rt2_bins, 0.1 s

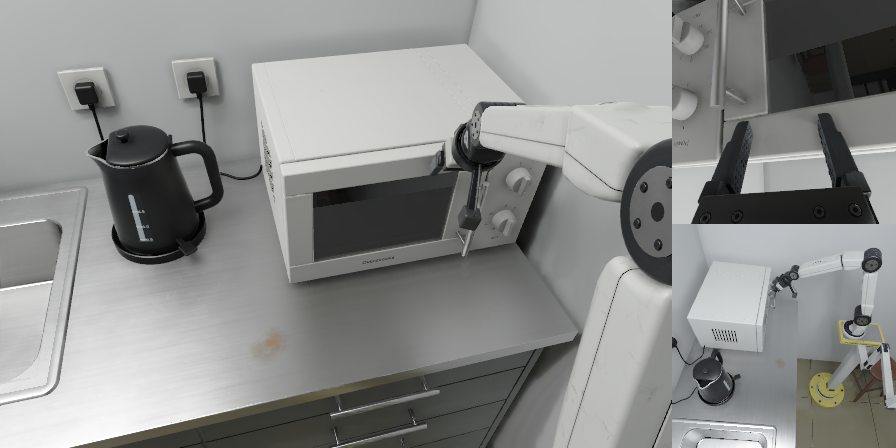R 611 -117 253, 58 -13 -80, 22 98 0, 55. Camera 70 226 724, 69 -19 -70, -25 -97 2

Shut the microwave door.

0 112 122 126 129 119 119 25
